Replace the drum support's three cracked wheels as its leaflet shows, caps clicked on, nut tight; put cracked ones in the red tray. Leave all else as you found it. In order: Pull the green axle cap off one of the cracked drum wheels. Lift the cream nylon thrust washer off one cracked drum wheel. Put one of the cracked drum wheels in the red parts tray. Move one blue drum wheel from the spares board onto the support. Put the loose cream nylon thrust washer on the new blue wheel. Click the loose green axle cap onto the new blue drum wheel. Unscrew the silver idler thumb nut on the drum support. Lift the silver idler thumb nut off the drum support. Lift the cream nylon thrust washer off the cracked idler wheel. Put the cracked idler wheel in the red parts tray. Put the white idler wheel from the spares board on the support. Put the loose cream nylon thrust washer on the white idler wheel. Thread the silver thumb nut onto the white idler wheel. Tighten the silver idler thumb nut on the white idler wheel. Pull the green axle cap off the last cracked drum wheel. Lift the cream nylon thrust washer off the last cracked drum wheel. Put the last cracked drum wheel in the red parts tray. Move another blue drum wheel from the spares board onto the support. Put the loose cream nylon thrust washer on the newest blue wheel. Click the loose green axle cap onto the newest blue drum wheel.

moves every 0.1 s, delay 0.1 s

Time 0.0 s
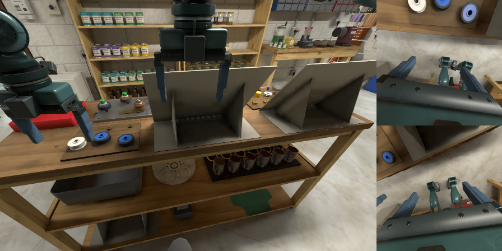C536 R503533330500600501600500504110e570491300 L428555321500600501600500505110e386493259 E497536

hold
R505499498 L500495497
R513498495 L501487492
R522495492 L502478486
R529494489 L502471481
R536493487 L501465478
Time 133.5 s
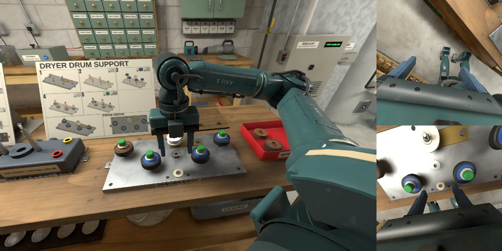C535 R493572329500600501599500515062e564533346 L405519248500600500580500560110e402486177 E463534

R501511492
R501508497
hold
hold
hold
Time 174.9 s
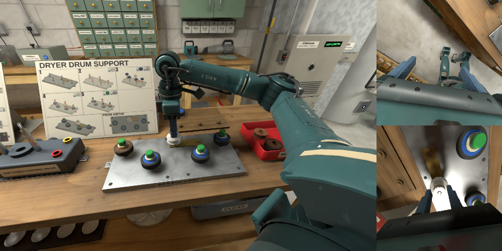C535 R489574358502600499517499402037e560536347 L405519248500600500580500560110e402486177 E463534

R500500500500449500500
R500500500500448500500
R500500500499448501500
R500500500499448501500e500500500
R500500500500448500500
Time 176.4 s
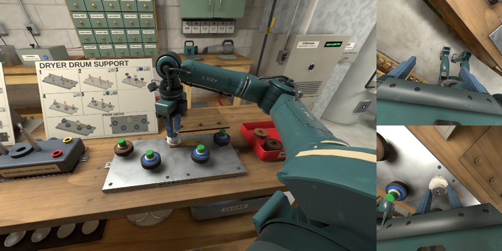C535 R489574358500600500543500590037e560538347 L405519248500600500580500560110e401487177 E463534

R500500500500500500463
hold
hold
hold
R500500501500506500500
R500500501501525500500
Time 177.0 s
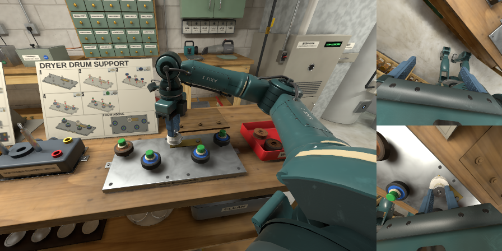C535 R489574358500600500543500590028e560538347 L405519248500600500580500560110e401487177 E463534

R500501501501543500500
R500501501500551500500
R500500501500552499500
R500500501500552499500e499496500
R500500501501553499500
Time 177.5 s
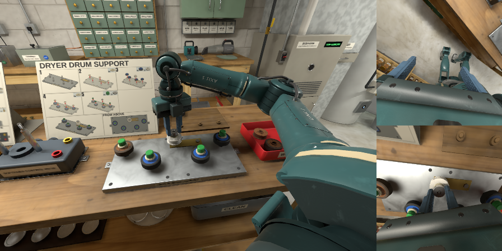C535 R489574358500600500593500538028e560538347 L405519248500600500580500560110e401487177 E463534

R501500501501553499500
R501500501501552499500
R501500501501552499500
R501500501500552499500
R501500501500552499500e499497500
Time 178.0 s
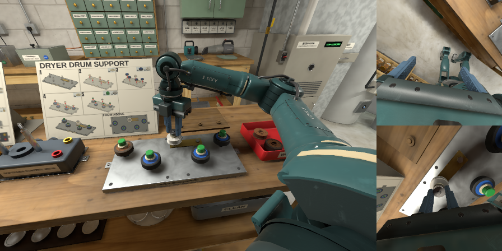C535 R489574357500600500582500443028e560537347 L405519248500600500580500560110e401487177 E463534

R501500501500553498500
R501500501500553498500
R501500500500552499500
R501500500500552499500
R501500500499552499500e500497500
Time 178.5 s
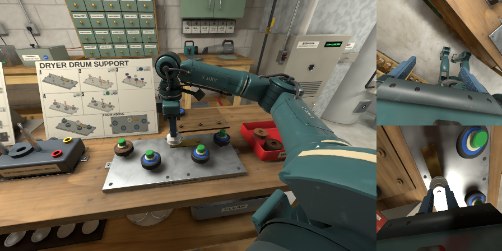C535 R489574358500600500498500400028e560537347 L405519248500600500580500560110e401487177 E463534

R501500500500552499500
R500500500500550500500
R500500500500487500500 L500500500
hold
hold
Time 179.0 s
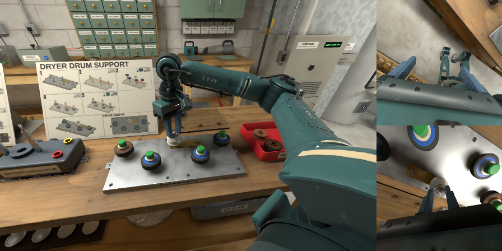C535 R489575357500600500441500419028e560537347 L404520248500600500580500560110e401487177 E463534

hold
hold
R500500500500516500500
R500500501500533500500
R501500501500539500500
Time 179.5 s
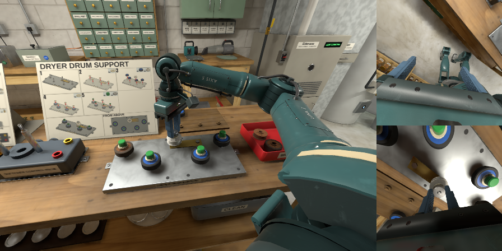C535 R489575357500600500444500417028e560537347 L405520248500600500580500560110e401487177 E463534

R501500501500537500500
R501500501500524499500
R501500501500509499500
hold
hold
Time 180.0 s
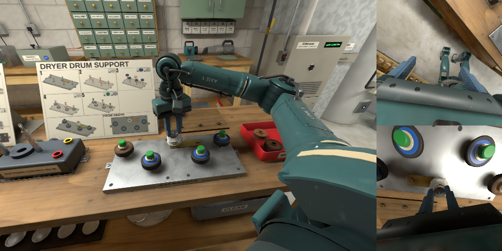C535 R489575357500600499412500453028e560537347 L405520248500600500580500560110e401487177 E463534

R501500501500501500513
hold
R500500500500501500500
hold
R499495500
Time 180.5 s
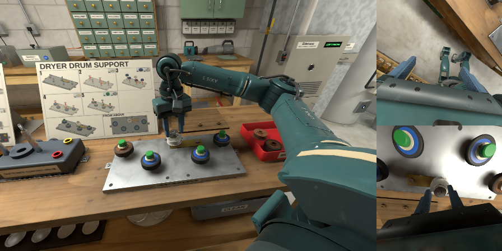C535 R489575358500600499411500454040e561537347 L405520248500600500580500560110e401487177 E463534

R499486500
R496482498500495500500e493490501
R490485496500486500500e488491502
R485490496500476500500e486493502
R485495496500468500500e487489501
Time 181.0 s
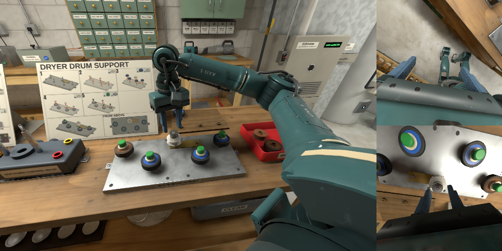C535 R487569357500600499416500445040e557535347 L405520248500600500580500560110e401487177 E463534

R485497495500464500500e487491501
R484498495500462501500e486494501
R483500495500462501500e485498501
R482500494500462500500
R481500493500462500500
